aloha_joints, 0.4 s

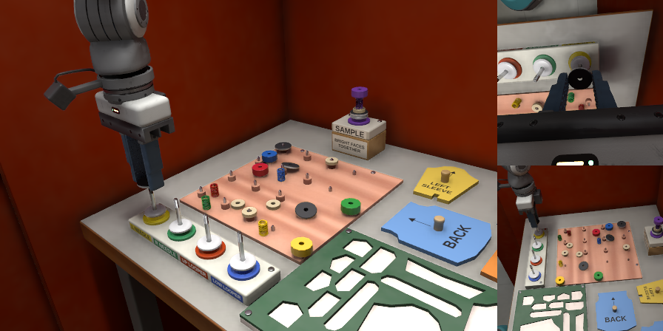R joints -6 32 119 0 29 38, 513 52 83, 0 0 -100, 52 85 0, 31. Torso joints 526. Base. Camera 7 -243 368, 86 25 -45, 23 -97 -9
[-0.113, 0.552, 2.080, 0.005, 0.508, 0.657, 0.28, 0.526, 0.000, 0.000, 0.000]

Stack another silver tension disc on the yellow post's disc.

[-0.113, 0.573, 2.081, 0.005, 0.485, 0.657, 0.21, 0.526, 0.000, 0.000, 0.001]
